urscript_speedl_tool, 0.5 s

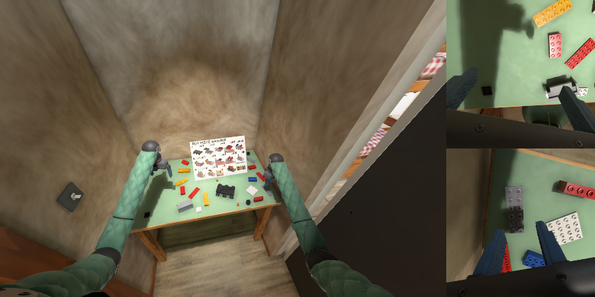R 312 822 637, 0 100 0, -80 0 -60, 41. L -382 708 611, 0 100 0, 99 0 -11, 110. Base. Head 6 39. Camera 920, 0 63 77, 100 0 0

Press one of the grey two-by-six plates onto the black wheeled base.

speedl(in_tool([0.028, -0.010, 0.067, 0.00, 0.02, 0.30]), a=5) # right
rq_move(160) # right
speedl(in_tool([0.000, 0.000, 0.000, 0.00, 0.00, 0.00]), a=5) # left
rq_move(0) # left
set_base([0.000, 0.000, 0.000])
set_head([0.00, 0.00])
